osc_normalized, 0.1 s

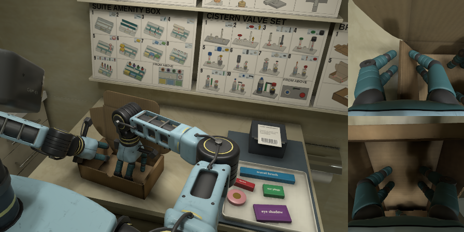R 492 -12 17, 0 0 -100, -99 16 0, 54, tips 18 -35 131, 19 35 131, -19 35 131, -19 -34 131. L 545 121 45, 73 -13 -68, -15 -99 3, 23, tips 18 13 132, 19 -26 131, -19 -27 131, -19 31 131. Base. Camera -146 -289 690, 82 18 -55, 24 -97 2

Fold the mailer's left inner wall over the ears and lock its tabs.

[0.000, 0.000, 0.000, 0.000, 0.000, 0.000, 0.05, 0.000, 0.000, 0.000, 0.000, 0.000, 0.000, 0.000, 0.000, 0.000, 0.000, 0.000, 0.000, 0.000, 0.004, 0.000, 0.003, -0.009, -0.001, 1.00, 0.000, -0.049, -0.023, 0.000, 0.069, -0.031, 0.000, 0.075, -0.031, 0.000, -0.073, -0.029, 0.000, 0.000, 0.000]
